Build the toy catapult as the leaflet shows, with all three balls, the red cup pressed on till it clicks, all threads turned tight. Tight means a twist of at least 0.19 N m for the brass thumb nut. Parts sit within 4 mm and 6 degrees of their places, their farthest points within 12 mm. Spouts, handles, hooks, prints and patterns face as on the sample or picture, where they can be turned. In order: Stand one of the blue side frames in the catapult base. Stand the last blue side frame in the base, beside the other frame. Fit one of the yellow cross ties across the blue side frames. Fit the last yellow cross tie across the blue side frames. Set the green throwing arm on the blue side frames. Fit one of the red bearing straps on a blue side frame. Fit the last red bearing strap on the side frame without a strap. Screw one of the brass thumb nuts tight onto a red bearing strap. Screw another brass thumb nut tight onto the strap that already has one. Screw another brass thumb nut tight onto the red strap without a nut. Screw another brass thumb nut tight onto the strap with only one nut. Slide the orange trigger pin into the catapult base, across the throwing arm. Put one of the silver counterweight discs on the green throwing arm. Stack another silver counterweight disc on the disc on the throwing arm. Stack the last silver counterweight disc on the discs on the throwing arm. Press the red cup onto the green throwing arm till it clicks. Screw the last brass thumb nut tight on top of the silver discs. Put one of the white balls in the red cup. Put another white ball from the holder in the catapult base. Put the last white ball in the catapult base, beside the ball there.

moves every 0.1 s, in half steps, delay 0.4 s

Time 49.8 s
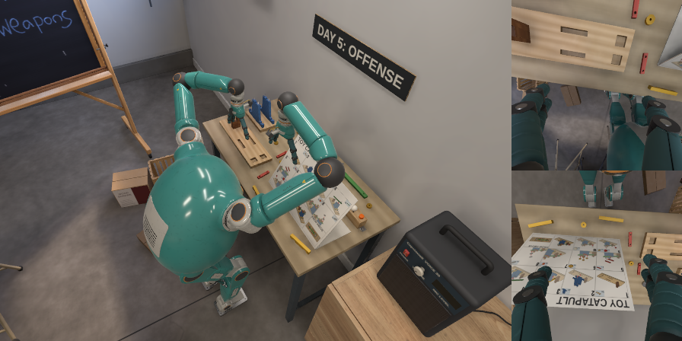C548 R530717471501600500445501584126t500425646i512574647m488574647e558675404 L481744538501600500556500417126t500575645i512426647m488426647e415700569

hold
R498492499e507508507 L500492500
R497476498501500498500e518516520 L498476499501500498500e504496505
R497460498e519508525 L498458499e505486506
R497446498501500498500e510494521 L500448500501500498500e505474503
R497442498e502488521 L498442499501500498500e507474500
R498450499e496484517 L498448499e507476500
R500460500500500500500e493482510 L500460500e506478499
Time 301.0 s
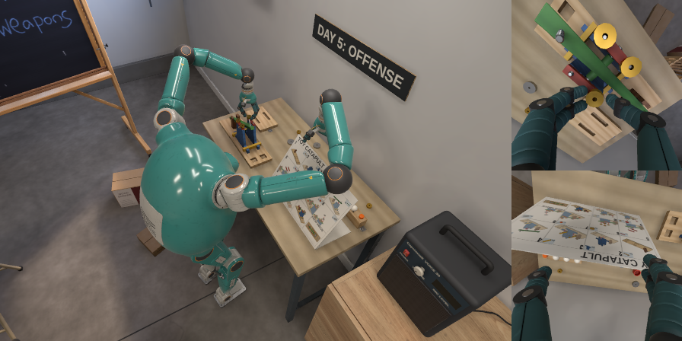C548 R567714471500600500437500577126t500425646i512574647m488574647e564678400 L493754576502600498406502533025t500522646i512479647m488479646e423667570

L500500500500508500500t500497499i500503499m500502500
L500500500500522500500t500494498i500505498m500504499
L500500503498560499500t500492497i500507497m500506498
L500502503498596499500t500496499i500504499m500503499
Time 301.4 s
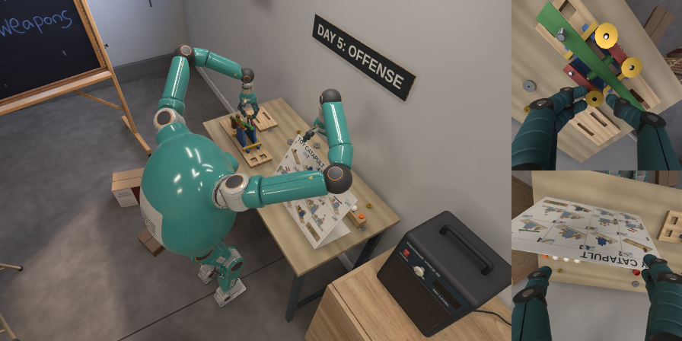C548 R567714471500600500437500577126t500425646i512574647m488574647e564678400 L493754576502600498405502532025t500522646i512479647m488479646e423667570

L502502501498612499500i500504499
L502500501498616499500t500496499i500505499m500502499
L502502501498616499500t500495498i500506498m500503499e503514505
L503502503498616499500
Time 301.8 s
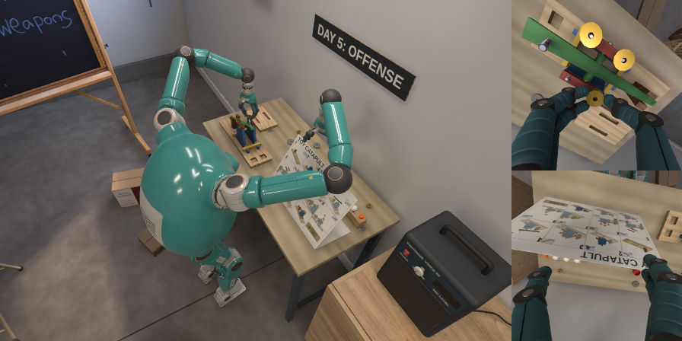C548 R567714471500600500437500577126t500425646i512574647m488574647e564678400 L493754576501600497420503560018t500517644i512482646m488483646e423668570

L503500500497618497500i500507498m500504499
L503502500497616497500
L503500500498616499500t500495499e506508502
L501500498498616499500
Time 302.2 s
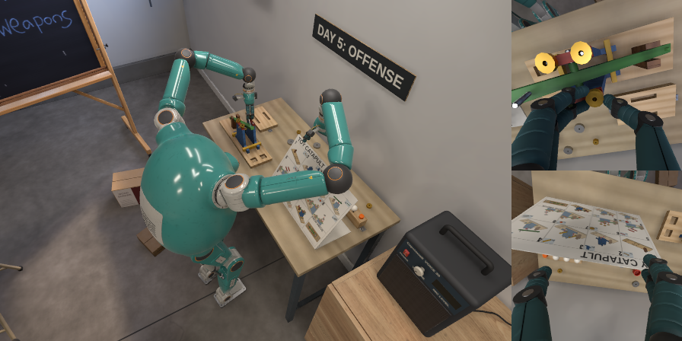C548 R567714471500600500437500577126t500425646i512574647m488574647e564678400 L493754576499600496494504600018t500517644i512481646m488483646e423672572

L501500498498616499500t500494498i500507498m500505498
L501502498497616497500t500495499m500504499
L500502497497618497500t500495498e497506503
L498500499498616499500t500494498
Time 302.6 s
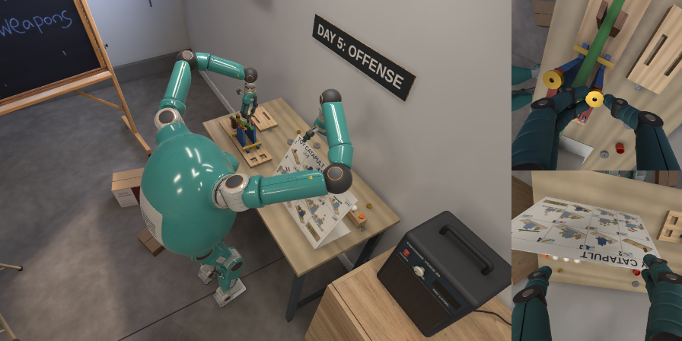C548 R567714471500600500437500577126t500425646i512574647m488574647e564678400 L494754576497600497572505569017t500517644i512482646m488483646e424676573

L498500499500618497500
L498500499497616497500t500493497m500504498
L497502500498614499500t500494498m500504499e493506502
L498502499498616499500i500505499m500503499
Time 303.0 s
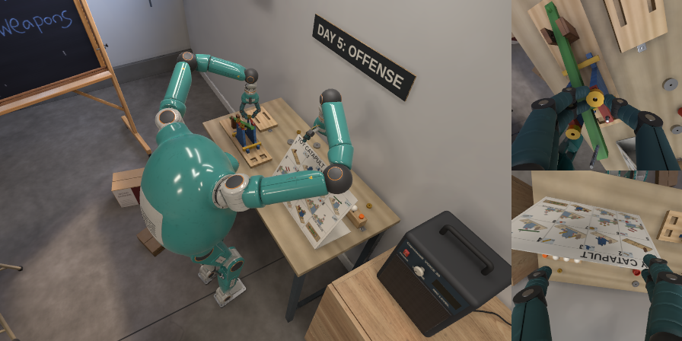C548 R567714471500600500437500577126t500425646i512574647m488574647e564679400 L494754576496600499599504490017t500517645i512482646m488483646e424678574

L498500499498616499500i500506499
L496502499497616497500i500505499e489508504
L497500500497616497500t500493498i500507498m500504499
L497500500498616499500t500495498i500506498m500503499
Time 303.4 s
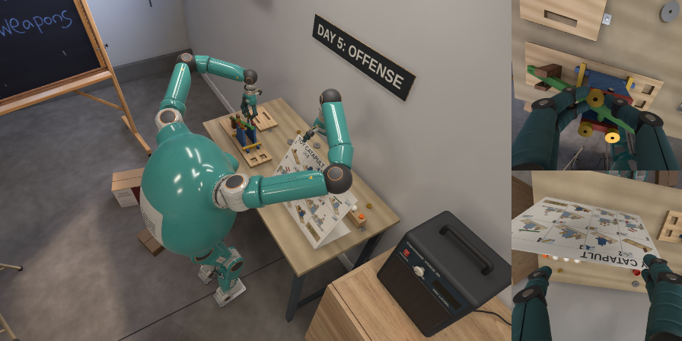C548 R567714471500600500437500577126t500425646i512574647m488574647e564679400 L494754576497600502557503418017t500518645i512483646m488484646e423680575

L497502500498616499500
L499500502498616499500e492508503
L499500502498616499500
L500500500498608499500e496504502
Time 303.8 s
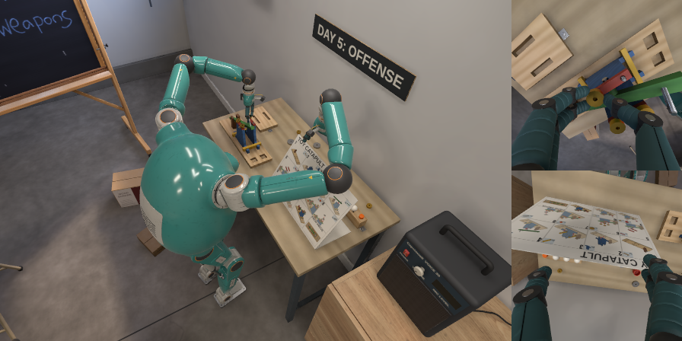C548 R567714471500600500437500577126t500425646i512574647m488574647e564678400 L493754575500600502473502404017t500517645i512482647m488483646e420681576

L500500500498568499500
L500500500500526500500
hold
hold
